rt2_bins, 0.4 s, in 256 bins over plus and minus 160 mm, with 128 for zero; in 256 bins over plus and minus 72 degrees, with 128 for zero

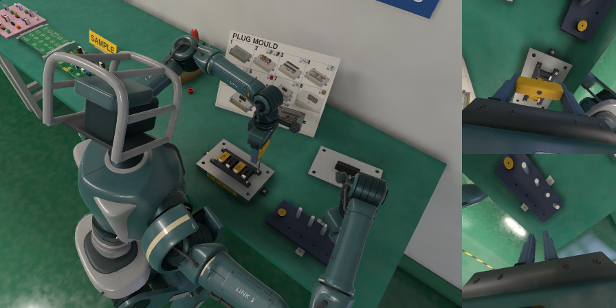R 381 -401 182, -1 0 -100, 97 -24 -1, 16. L 402 -65 158, -1 0 -100, -91 -41 1, 75. Base. Camera -48 -517 944, 37 49 -79, 82 -57 2

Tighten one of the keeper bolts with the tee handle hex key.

0 128 128 128 128 128 128 218 127 127 127 129 128 208 102 128 128 128
